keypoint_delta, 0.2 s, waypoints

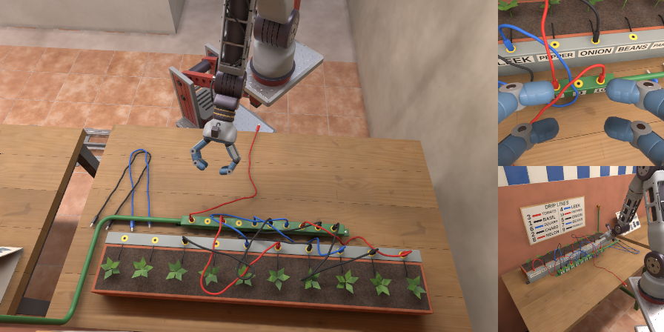R -94 744 401, -21 66 -73, -97 -8 21, 40, tips 18 -28 130, 18 27 131, -18 28 131, -18 -28 131. Base. Camera 939, 1 87 49, 100 -1 0

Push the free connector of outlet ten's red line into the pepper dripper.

R526508529501532536510535537i500500500m500500500r500500500 B500500500
